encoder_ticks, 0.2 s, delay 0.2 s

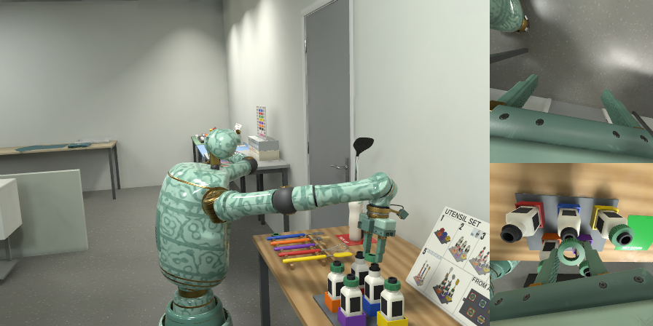R joints 126 55 -111 35 -137 134 -89, 519 -625 991, -16 -5 -99, 28 -96 1, 42. L joints 108 34 75 94 40 128 5, 196 677 965, 0 0 -100, 0 100 0, 110. Torso joints 208. Base. Camera -64 -1811 1502, 17 97 -16, 98 -18 -5
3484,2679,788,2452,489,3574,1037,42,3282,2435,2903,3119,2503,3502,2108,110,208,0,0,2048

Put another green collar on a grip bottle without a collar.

3424,2611,798,2302,529,3567,967,32,3283,2436,2902,3120,2502,3502,2107,110,208,0,0,2048
